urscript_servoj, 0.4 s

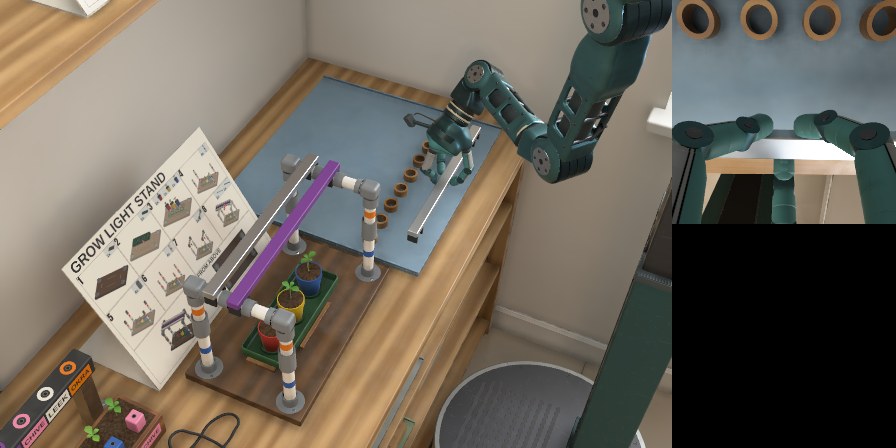R joints 38 3 93 42 -99 86, 376 -134 77, 4 0 -100, -48 -88 -2, 25, tips 0 -19 151, 16 9 150, -22 12 153. Torso joints 835. Base. Camera -54 1199 1327, 32 -62 -71, -89 -46 0
servoj([0.6599, 0.0609, 1.6255, 0.7246, -1.7362, 1.5060])
rq_move(212)
set_thumb([0.000, -0.019, 0.151])
set_index([0.016, 0.009, 0.150])
set_middle([-0.022, 0.012, 0.153])
set_torso([0.835])
set_base([0.000, 0.000, 0.0000])

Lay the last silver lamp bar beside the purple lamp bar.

servoj([0.4376, 0.0658, 1.7571, 0.7419, -1.8365, 1.5971])
rq_move(237)
set_thumb([0.000, -0.016, 0.149])
set_index([0.011, 0.007, 0.148])
set_middle([-0.010, 0.006, 0.148])
set_base([0.000, 0.000, 0.0003])
